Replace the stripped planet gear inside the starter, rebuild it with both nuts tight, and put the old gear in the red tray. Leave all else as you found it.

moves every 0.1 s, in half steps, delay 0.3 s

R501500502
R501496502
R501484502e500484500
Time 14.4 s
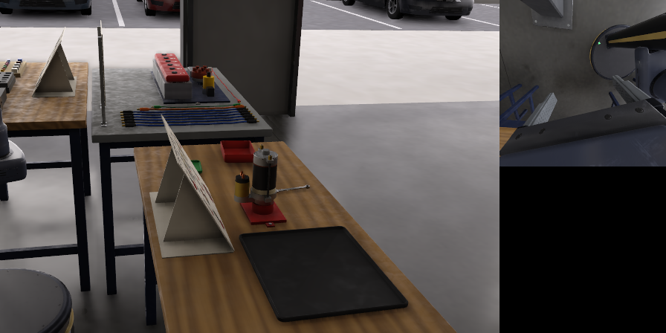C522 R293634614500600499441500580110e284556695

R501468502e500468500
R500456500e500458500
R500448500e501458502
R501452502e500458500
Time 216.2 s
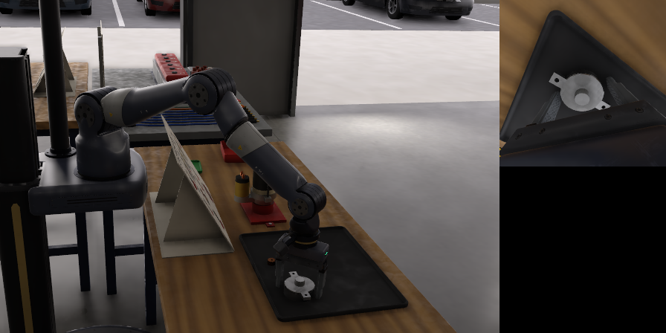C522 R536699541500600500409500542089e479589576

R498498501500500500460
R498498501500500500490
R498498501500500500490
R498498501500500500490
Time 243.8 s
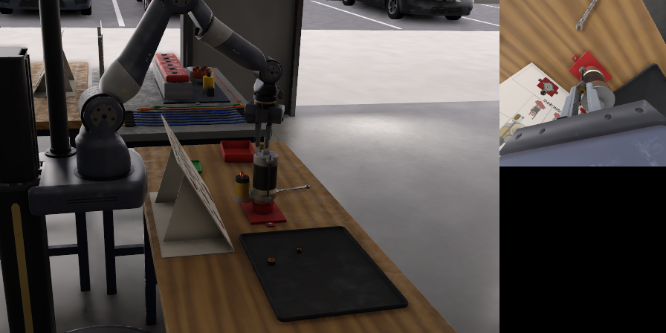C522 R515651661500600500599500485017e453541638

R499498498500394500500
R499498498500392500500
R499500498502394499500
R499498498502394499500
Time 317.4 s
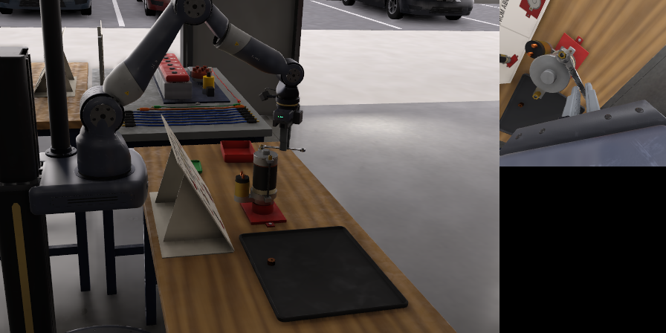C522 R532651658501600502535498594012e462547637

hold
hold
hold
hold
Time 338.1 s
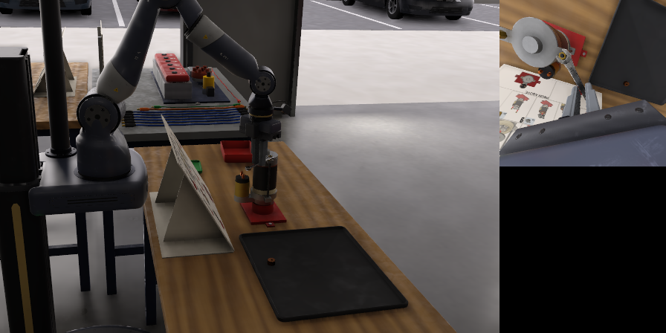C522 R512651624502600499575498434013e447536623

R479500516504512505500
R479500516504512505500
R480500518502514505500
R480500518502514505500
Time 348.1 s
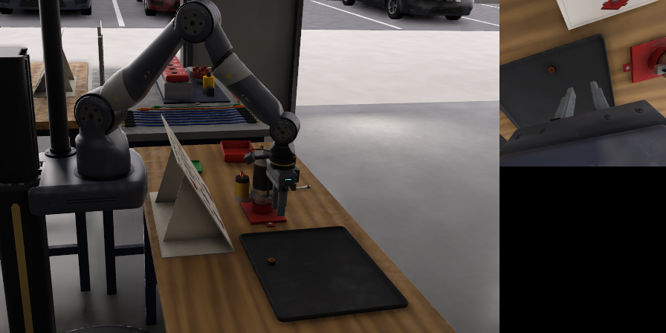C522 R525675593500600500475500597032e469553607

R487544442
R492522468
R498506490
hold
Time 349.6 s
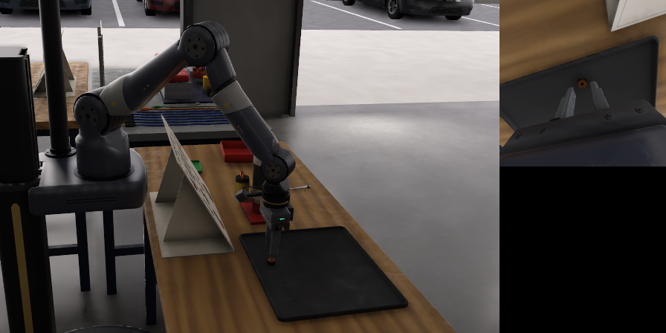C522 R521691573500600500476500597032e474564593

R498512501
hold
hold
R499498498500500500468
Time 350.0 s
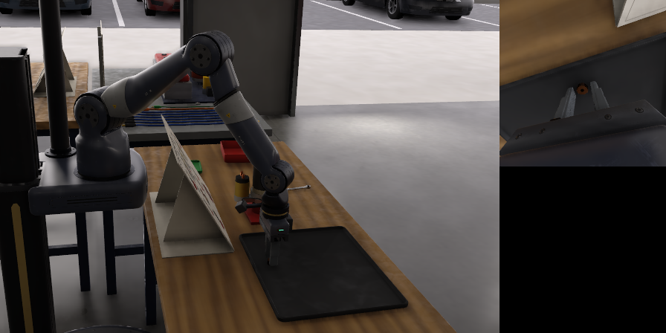C522 R521699573500600500477500597032e477570591

hold
hold
hold
hold
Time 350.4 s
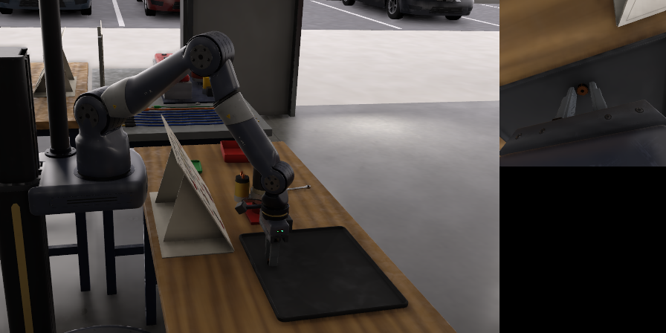C522 R521699573500600500477500597023e477570591

hold
R495476524
R493454547
R492436565
R491426572
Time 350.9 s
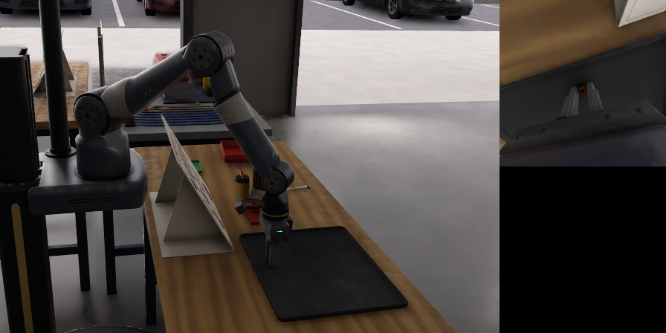C522 R521699573500600500477500597019e477570591

R490420577
R489422577
R489424577
R489422579
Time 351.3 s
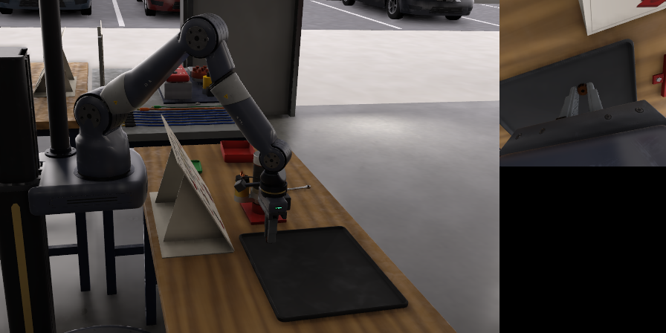C522 R520686586500600500477501597019e472559600

R490422577
R490422577
R492424576
R491424578500498500500
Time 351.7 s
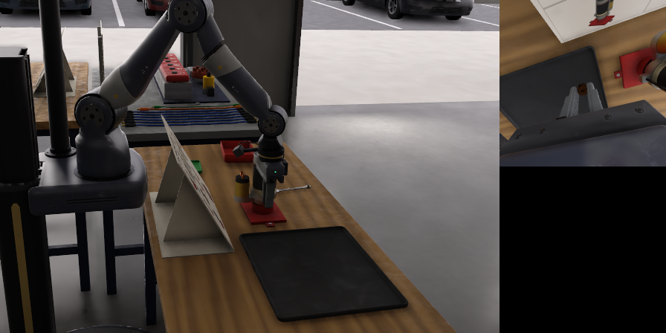C522 R518669603500600500477501597019e463547612

R489432584
R488446591
R489470597
R489488603
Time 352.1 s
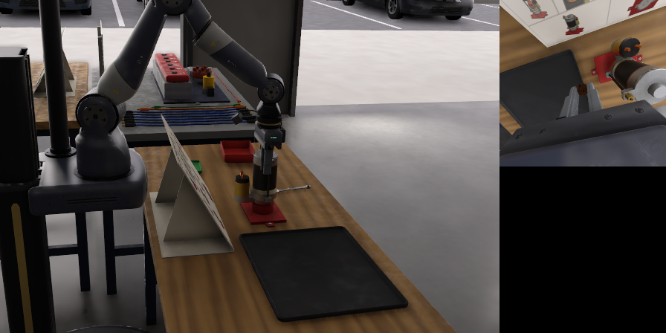C522 R516653620500600499477501597019e452539621

R488498606
R486500607
R486500607
R486502607
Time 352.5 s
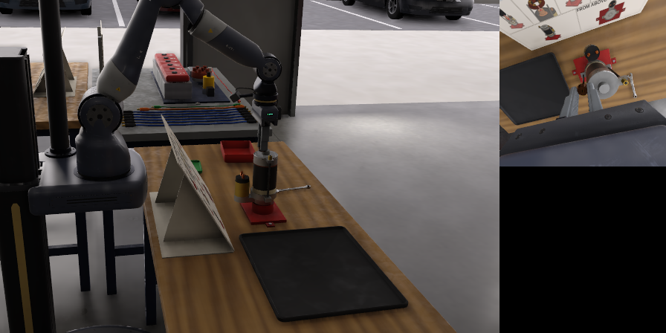C522 R514645642500600499476501597019e447536629

R488514606
R487526604
R488538600
R488544595
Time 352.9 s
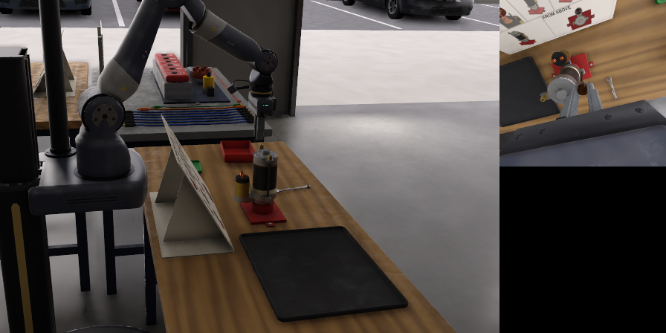C522 R511645665500600499477501597019e447538639

R490546594
R490546594
R490546594
R487546593
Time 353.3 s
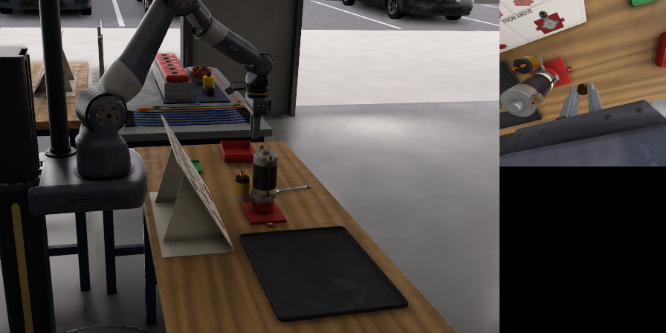C522 R509653688500600499476501597019e452544651

R487546593500498500500
R488546595
R489548597
R489546593
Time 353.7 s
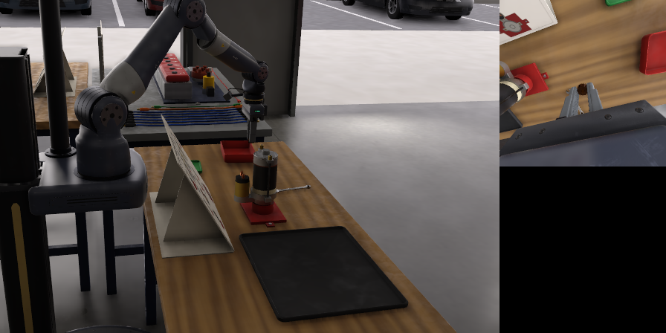C522 R507664709500600499477501597019e455555665

R490546594
R489544593
R490540581
R491530563
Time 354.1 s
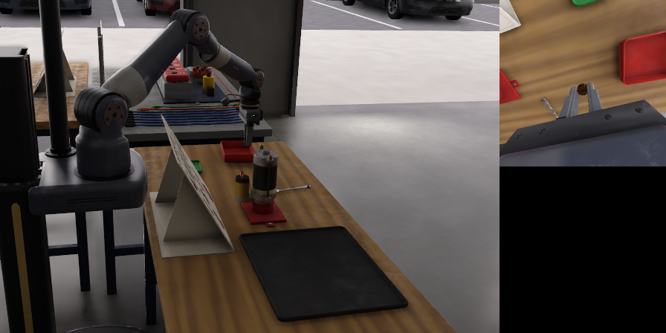C522 R505674731500600499476501597019e457570679

R496516535
hold
hold
hold
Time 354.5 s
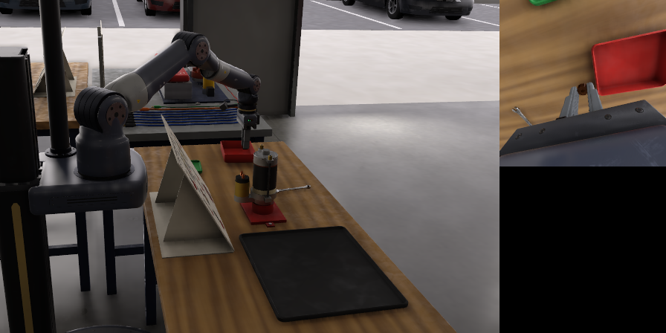C522 R503683749500600499476501597019e457587689

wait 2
R500496496
hold
R500498496
hold
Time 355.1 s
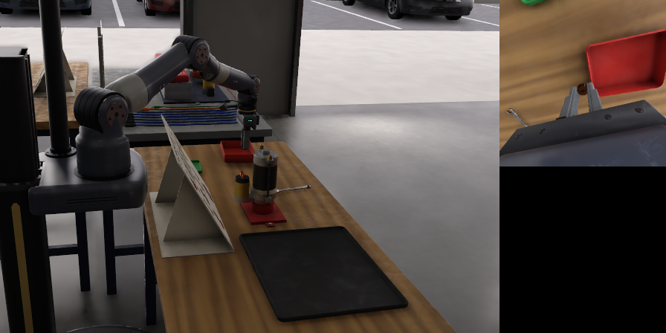C522 R503684751500600499476500597019e456588690

hold
hold
B499504499
B498516498
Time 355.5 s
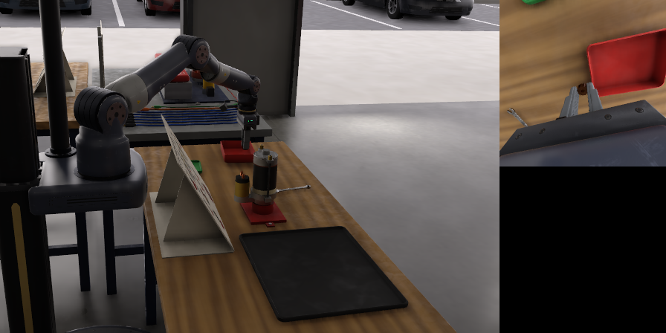C522 R503684750500600499476501597019e457588690

B496532497
B494543497
B493546497
B494541497
B496527497
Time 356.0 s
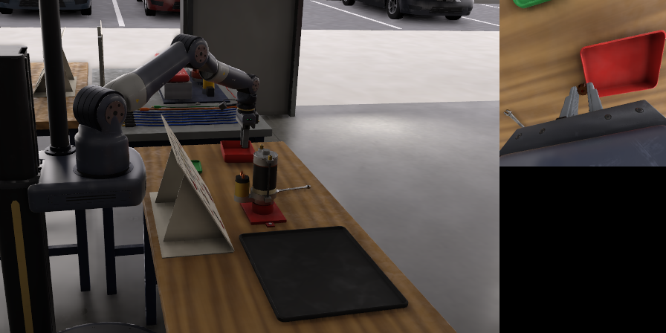C522 R501684756500600500476500597019e454588696

B499511499
hold
hold
hold
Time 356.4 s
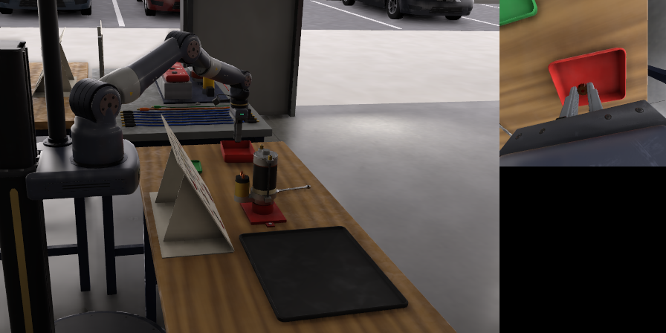C522 R495684771500600499477501597019e448588711

hold
R497498499
hold
hold
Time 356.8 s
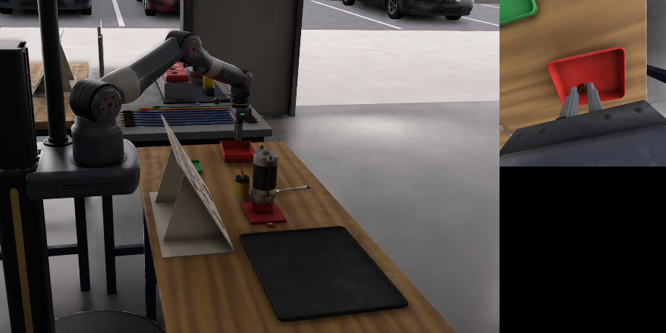C522 R495684771500600500477500597019e448588711

R494524505
R489550509
R490560507502500499500
R496550502
R497538499
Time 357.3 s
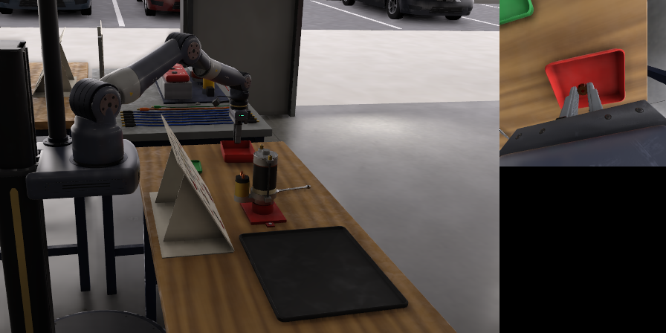C522 R494688772500600499477501597019e448590712

R499522498
hold
R499500498500500500510
R499498498500500500509
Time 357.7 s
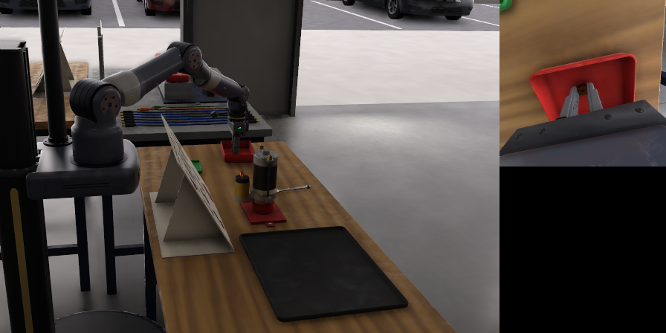C522 R494698773500600500477500597019e449597714

hold
hold
hold
hold
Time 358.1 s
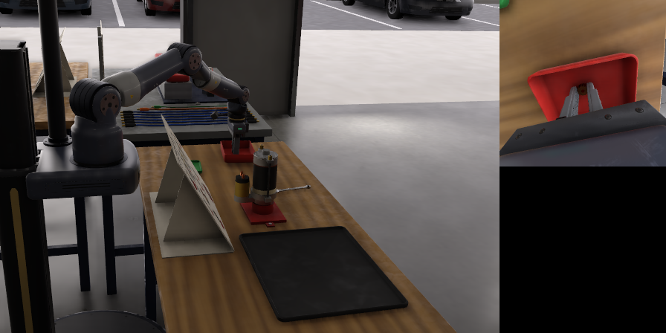C522 R494699773500600500477500597019e449598714

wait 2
R499466498
R499432498
R499406498
R498398496
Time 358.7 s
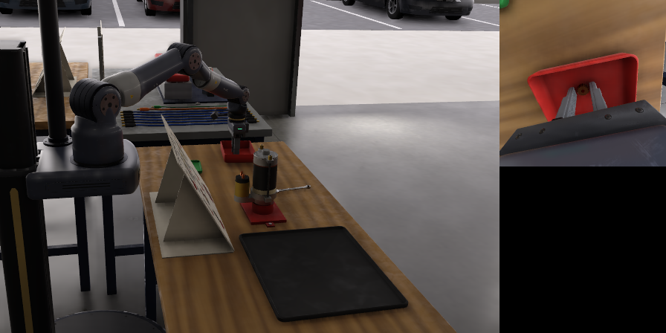C522 R494699773500600500477500597028e449598714

R499390498
R498392496
R497404499
R497424499
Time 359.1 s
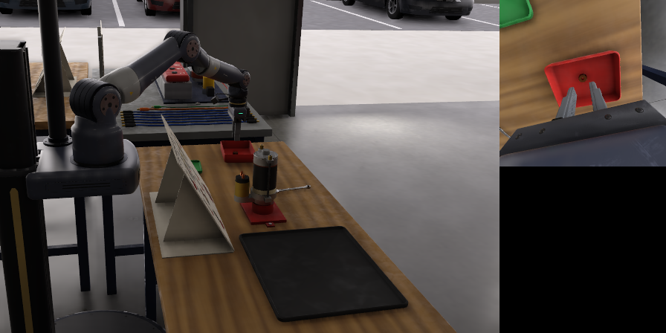C522 R494681773500600500477500597028e447586712

R499458498
R499484498
hold
R498498496
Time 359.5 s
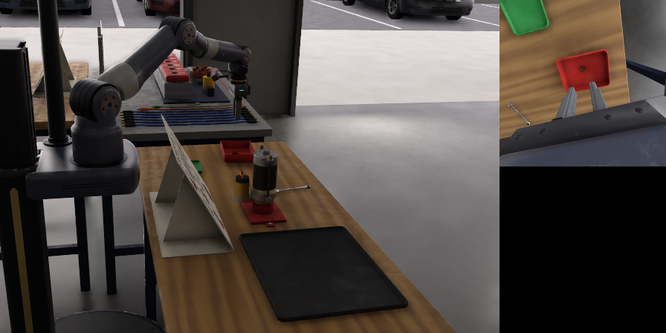C522 R494660773500600500477500597028e445576709

R498498496
hold
hold
hold
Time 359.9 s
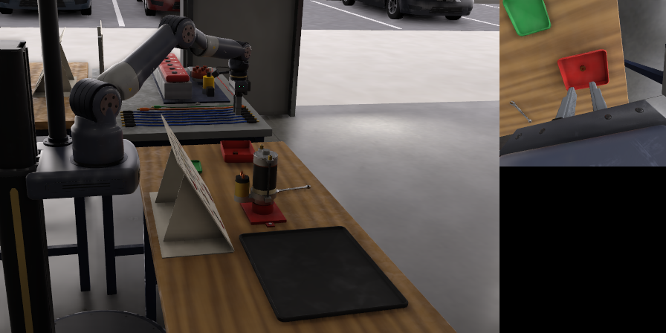C522 R494659773500600500477500597028e444576708

hold
hold
hold
hold
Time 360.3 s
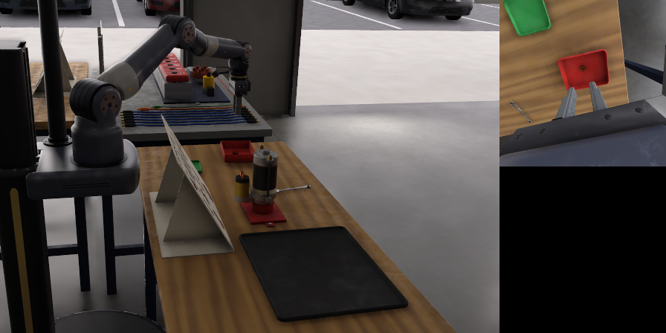C522 R494659773500600500477500597028e444576708

done
